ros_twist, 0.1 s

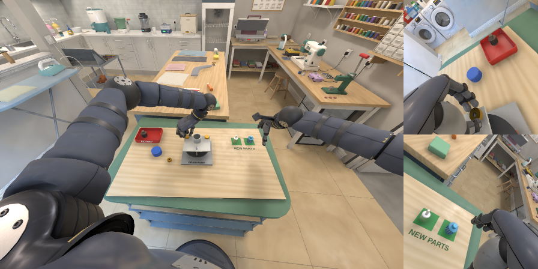R 673 -72 166, 0 0 -100, 97 24 0, 96, tips 15 -12 123, 21 106 124, 4 106 125, -13 107 122, -28 104 102. L 552 288 141, 0 0 -100, 51 -86 0, 17, tips 15 -29 124, 24 -61 125, 6 -62 124, -10 -43 56, -22 -42 51. Base. Head 22 46. Camera 128 30 647, 64 26 -72, 38 -93 0

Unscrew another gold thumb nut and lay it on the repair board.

right_twist: {linear: {x: 0.000, y: 0.000, z: 0.000}, angular: {x: 0.00, y: 0.00, z: 0.00}}
right_gripper: {position: 0.096}
right_thumb: {thumb_x: 0.000, thumb_y: 0.000, thumb_z: 0.000}
right_index: {index_x: 0.000, index_y: 0.000, index_z: 0.000}
right_middle: {middle_x: 0.000, middle_y: 0.000, middle_z: 0.000}
right_ring: {ring_x: 0.000, ring_y: 0.000, ring_z: 0.000}
right_little: {little_x: 0.000, little_y: 0.000, little_z: 0.000}
left_twist: {linear: {x: 0.002, y: 0.001, z: 0.007}, angular: {x: 0.00, y: -0.02, z: -1.95}}
left_gripper: {position: 0.023}
left_thumb: {thumb_x: -0.002, thumb_y: 0.018, thumb_z: 0.002}
left_index: {index_x: 0.000, index_y: -0.018, index_z: 0.000}
left_middle: {middle_x: 0.000, middle_y: -0.032, middle_z: 0.001}
left_ring: {ring_x: 0.000, ring_y: 0.000, ring_z: 0.000}
left_little: {little_x: 0.000, little_y: 0.000, little_z: 0.000}
cmd_vel: {linear: {x: 0.000, y: 0.000}, angular: {z: 0.00}}
head: {pan: 0.00, tilt: 0.00}
